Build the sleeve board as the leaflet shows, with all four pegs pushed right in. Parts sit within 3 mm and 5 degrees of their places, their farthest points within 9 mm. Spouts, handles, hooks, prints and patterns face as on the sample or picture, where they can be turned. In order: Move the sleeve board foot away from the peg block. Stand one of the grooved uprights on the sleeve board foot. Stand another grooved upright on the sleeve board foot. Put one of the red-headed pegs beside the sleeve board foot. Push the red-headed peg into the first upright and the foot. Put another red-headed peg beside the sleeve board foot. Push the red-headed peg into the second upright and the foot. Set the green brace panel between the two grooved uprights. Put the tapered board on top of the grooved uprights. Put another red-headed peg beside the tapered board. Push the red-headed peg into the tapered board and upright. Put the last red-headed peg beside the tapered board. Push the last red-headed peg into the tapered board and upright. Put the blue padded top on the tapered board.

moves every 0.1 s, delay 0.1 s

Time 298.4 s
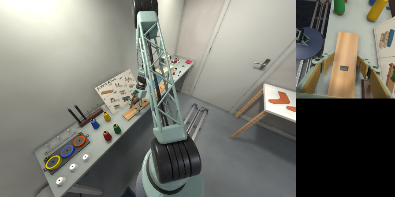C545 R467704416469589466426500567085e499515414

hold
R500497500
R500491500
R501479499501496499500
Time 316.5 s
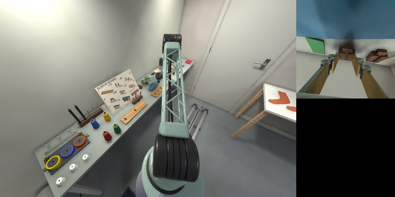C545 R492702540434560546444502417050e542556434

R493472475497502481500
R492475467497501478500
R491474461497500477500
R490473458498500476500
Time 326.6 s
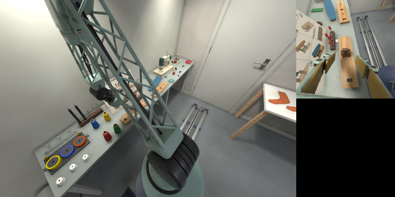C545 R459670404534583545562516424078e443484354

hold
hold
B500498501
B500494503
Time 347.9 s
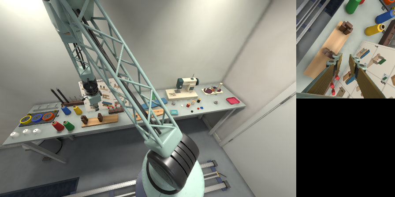C545 R387678399476596517439472574027e440487355

R533499507521481468500
R526503505520482468500
R518507504518484471500
R511516504513489480500
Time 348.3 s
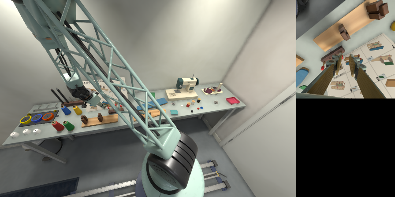C545 R399677403504592539414484548027e428490345

R505525505508494488500
R503529506
R503527507502499498500
R503518506
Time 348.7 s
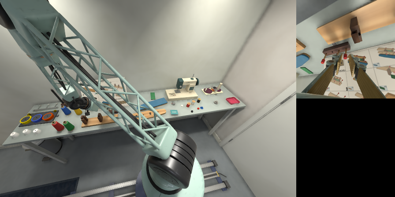C545 R403687405519582554406500533027e415503344

R502512504
hold
hold
R500500500
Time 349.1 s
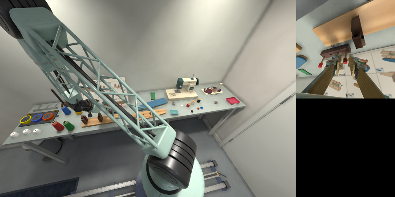C545 R404692407519582554406501533027e412509347

hold
hold
hold
R500500500500500500473
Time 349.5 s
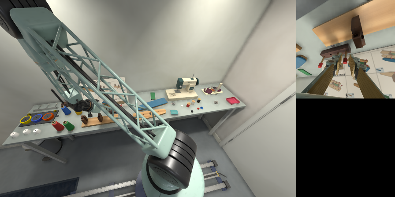C545 R404692407519582555406500533027e412509347

hold
hold
hold
hold
hold
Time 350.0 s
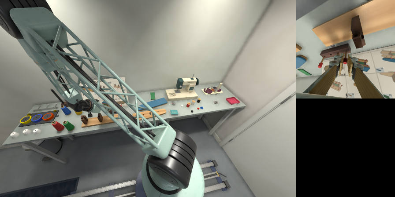C545 R404692407519582555406500533014e412509347

hold
hold
R500497500
R500492500
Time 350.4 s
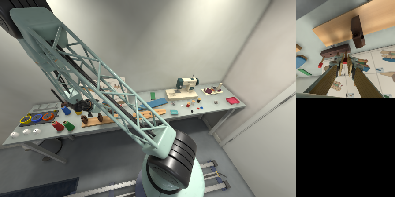C545 R404692407519582555406500533013e412509347

R500486499
R500482500
R500482500500500499500
R500486500500499498500
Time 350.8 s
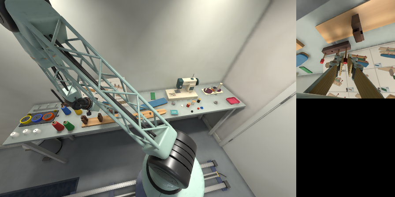C545 R404686407519582555405500533013e415504345

R500489497500493495500
R500490492499484490500
R501491486498476484500
R503495481498471478500
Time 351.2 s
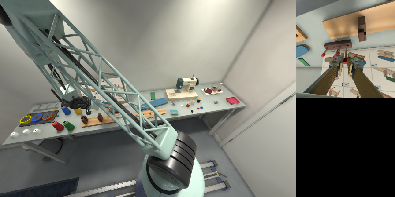C545 R404681405518581556402511516013e417500342

R503499477498468475500
R503501473498467474500
R503502472498467474500
R503504472498468474500
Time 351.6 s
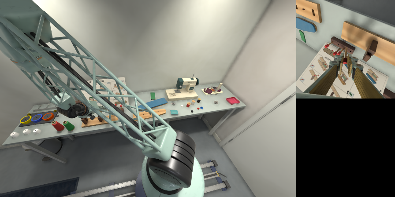C545 R405680394517576563417545468013e412500333

R501506471498469473500
R499508471498469473500
R498510472499469473500
R497511472499468473500
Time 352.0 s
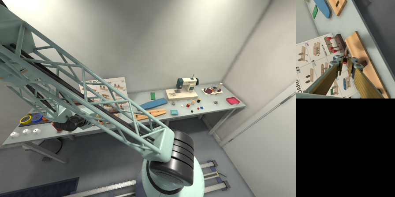C545 R406683382514571569465569437013e403504322

R495513471499468473500
R494513473500469473500
R494514474500469473500
R494514474501469473500
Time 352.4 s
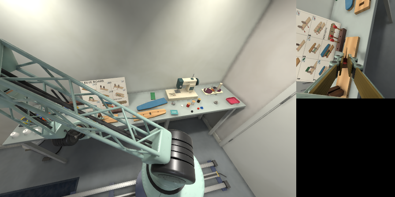C545 R404688370507566575528571435013e393513309

R494514475501469473500
R493514476502469473500
R493514477503469472500
R494514479504469472500
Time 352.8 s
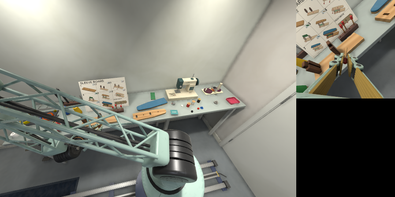C545 R401694359498563578579549463013e385524296

R495514483505469472500
R495514488505471473500
R496515494505476478500
R497517500504484485500
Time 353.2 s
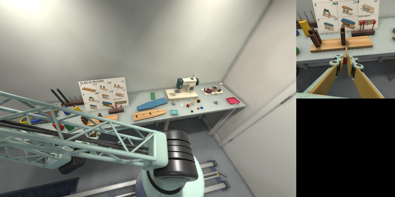C545 R398700352488559580599511507013e378535287

R497517504502491492500
R499514505501496497500
R500508504
R500503502
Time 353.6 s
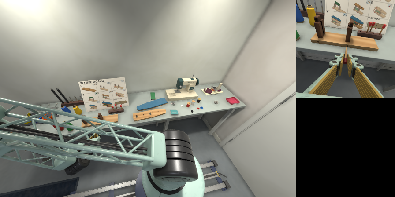C545 R398707353485558580598500519013e374545287

hold
hold
hold
R500500503
R501499507
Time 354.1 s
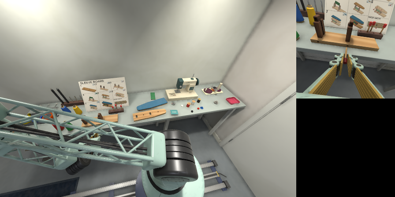C545 R398707354484558580598500519013e374546288

R501500507
R500500504
R499500504
R499500506
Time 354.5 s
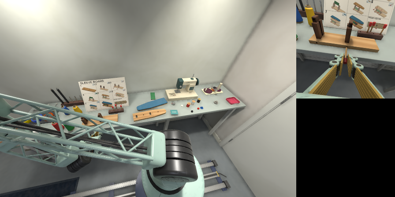C545 R398707356484558580598500519013e374546292

R500500506500499500500
R500500505500498500500
R500500501500499500500
R500500498
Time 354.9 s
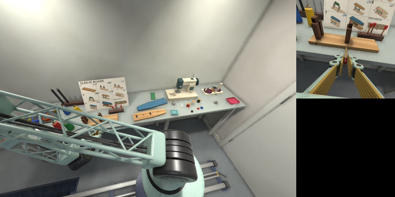C545 R397707358483558580598500520013e374546295

R500500497500501499500
hold
hold
hold
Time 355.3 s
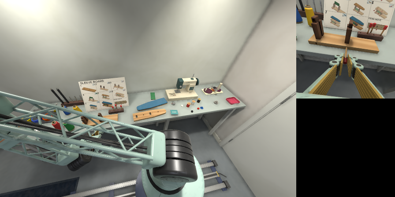C545 R397707358485558580598499519013e374546293

R500500501500500501540
R500500501500500500540
R499500501500500500540
R499499501500500500540
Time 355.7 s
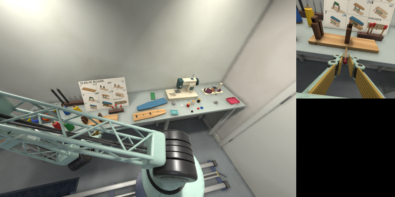C545 R398707358484558580598500520020e374546294

R500495501500500500540
R500488500499500501540
R499481499497502504540
R498476500493505509540
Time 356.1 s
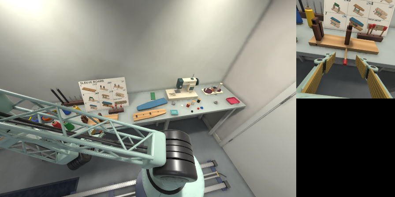C545 R397705358484558580598500520084e375543294

R496479503487509516540
R493483506482512523540
R490486507479514526540
R487487508477515527534
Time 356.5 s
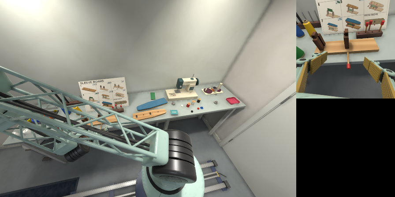C545 R396697359480565573598520509134e385525303

R486489510475514526500
R485491511475513525500
R484492512474513524500
R484494513473512522500
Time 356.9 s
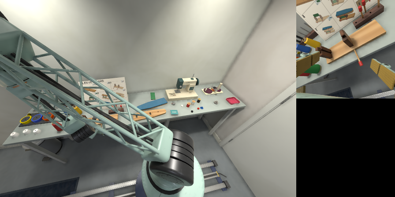C545 R389691363465577554578556470175e400509324

R486496514474509519500
R487498514474506516500
R490500514475505514500
R495503515475505511500
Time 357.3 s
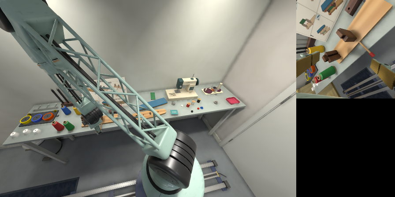C545 R383689368451581532554557438175e416503346

R500508514475505508500
R508513515475507505500
R515517514476510502500
R521520511477512498500
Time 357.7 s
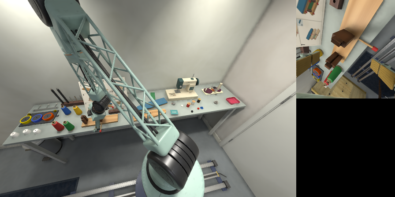C545 R382692374444582510539537416175e429504366

R524523508477513496500
R522520505482511495500
R516514502488508496500
R508507500494504497500
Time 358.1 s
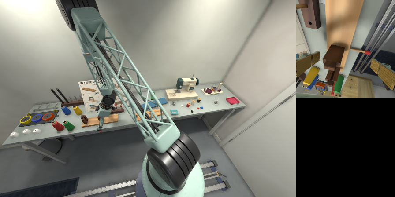C545 R391701378448585493523506403175e437511380

hold
hold
hold
R495506498501500499500
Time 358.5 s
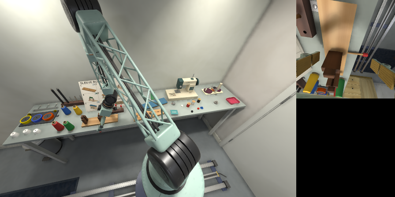C545 R394703378450586490519500402175e439512383

R490511497502501499500
R491515498
R497516499
R501513500
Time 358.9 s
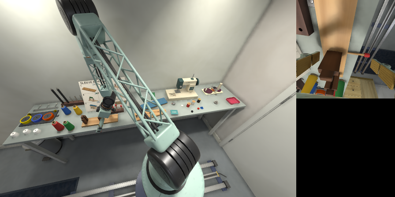C545 R391706377451587492519502402175e434515382

R501509500
R501504500
hold
hold
